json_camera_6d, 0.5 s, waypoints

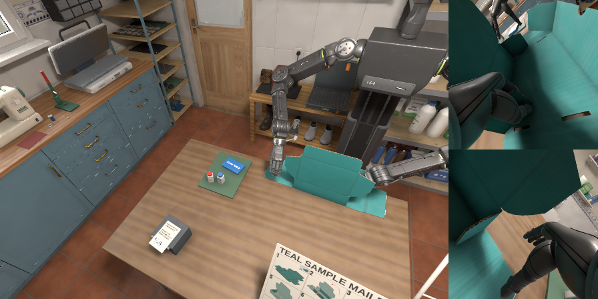R 264 93 1152, -4 81 58, -18 57 -80, 81, tips 13 -11 103, 18 89 104, 4 90 105, -11 90 102, -24 88 86. L 546 203 1091, 3 66 75, 99 9 -13, 0, tips 15 -36 102, 14 -46 104, 4 -45 104, -10 -42 101, -23 -43 91. Base. Camera 1832, -9 -69 -71
{"right": {"position": [0.264, 0.093, 1.152], "rotation": [0.983, 0.134, -0.126, -0.180, 0.566, -0.805], "gripper": 0.081, "thumb": [0.013, -0.011, 0.103], "index": [0.018, 0.089, 0.104], "middle": [0.004, 0.090, 0.105], "ring": [-0.011, 0.090, 0.102], "little": [-0.024, 0.088, 0.086]}, "left": {"position": [0.546, 0.203, 1.091], "rotation": [0.155, -0.743, 0.652, 0.987, 0.095, -0.127], "gripper": 0.000, "thumb": [0.015, -0.036, 0.102], "index": [0.014, -0.046, 0.104], "middle": [0.004, -0.045, 0.104], "ring": [-0.010, -0.042, 0.101], "little": [-0.023, -0.043, 0.091]}, "base": [0.000, 0.000, 0.000]}

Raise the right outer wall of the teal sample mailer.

{"right": {"position": [0.291, 0.047, 1.182], "rotation": [0.981, 0.171, -0.096, -0.184, 0.638, -0.748], "gripper": 0.081, "thumb": [0.013, -0.011, 0.103], "index": [0.018, 0.089, 0.104], "middle": [0.004, 0.090, 0.105], "ring": [-0.011, 0.089, 0.102], "little": [-0.024, 0.088, 0.086]}, "left": {"position": [0.549, 0.209, 1.100], "rotation": [0.154, -0.746, 0.648, 0.987, 0.085, -0.136], "gripper": 0.000, "thumb": [0.017, -0.062, 0.088], "index": [0.017, -0.030, 0.097], "middle": [0.004, -0.038, 0.101], "ring": [-0.010, -0.040, 0.101], "little": [-0.023, -0.043, 0.091]}, "base": [0.000, 0.000, 0.000]}
